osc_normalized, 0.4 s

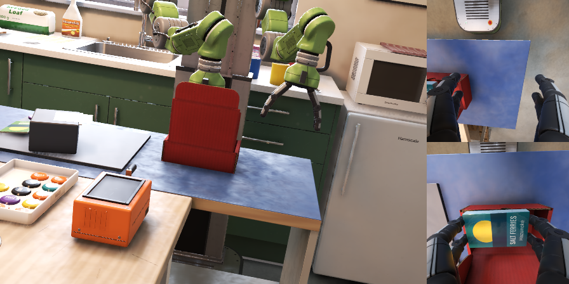R 466 38 85, 0 -1 -100, 0 100 -1, 104, tips 18 -62 147, 18 58 147, -18 58 147, -18 -61 147. L 400 271 130, 7 -8 -99, 2 100 -8, 126, tips 18 74 147, 18 -74 147, -18 -74 147, -18 74 146. Base. Camera 1787 180 452, -95 -7 -29, -12 98 14

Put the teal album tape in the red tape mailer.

[0.128, 0.097, -0.323, 0.000, 0.000, 0.000, -0.41, 0.000, 0.000, 0.000, 0.000, 0.000, 0.000, 0.000, 0.000, 0.000, 0.000, 0.000, 0.000, 0.002, 0.004, -0.002, 0.000, 0.000, 0.000, -1.00, 0.000, 0.000, 0.000, 0.000, 0.000, 0.000, 0.000, 0.000, 0.000, 0.000, 0.000, 0.000, 0.000, 0.000, 0.000]
